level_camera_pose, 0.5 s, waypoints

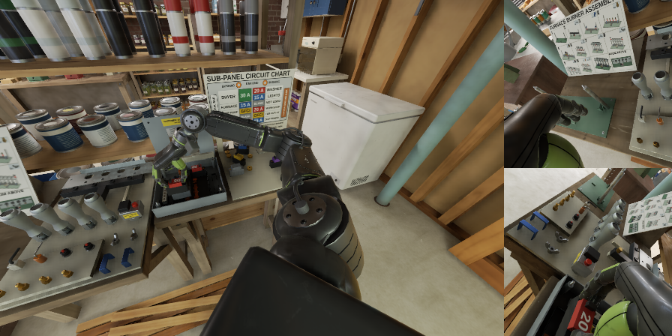R -254 390 396, -1 100 -1, -95 -1 -32, 34, tips 15 23 124, 23 72 125, 6 72 125, -10 42 56, -22 42 51. L -549 208 60, 0 100 0, 88 0 -48, 96, tips 15 12 123, 21 -106 124, 4 -106 125, -13 -107 122, -28 -104 102. Base. Head -61 40. Camera 1353, 0 64 77, 100 0 0
R436598349499600499405499468034t500500500i500500500m500500500r500500500l500500500 L363552265500600500588500452096t500500500i500500500m500500500r500500500l500500500 B500500500 E500500

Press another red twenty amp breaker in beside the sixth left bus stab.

R436601349501600500405501470019t504530490i498484496m500485495l501500500
